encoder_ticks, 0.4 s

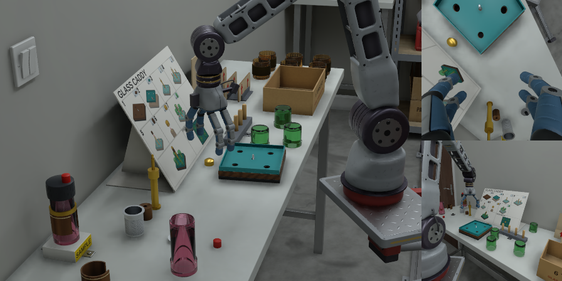R joints 10 9 114 0 57 -119, 748 -78 960, 0 0 -100, -33 95 0, 108, tips 18 -66 147, 18 58 147, -18 59 147, -18 -57 147. Torso joints 291. Base. Camera 1241 1463 1672, -28 -87 -40, -95 31 -2
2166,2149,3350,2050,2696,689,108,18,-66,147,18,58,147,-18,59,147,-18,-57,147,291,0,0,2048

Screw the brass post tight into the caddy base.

2128,2224,3206,2050,2762,552,77,18,-50,147,18,41,147,-18,42,147,-18,-39,147,291,0,0,2048
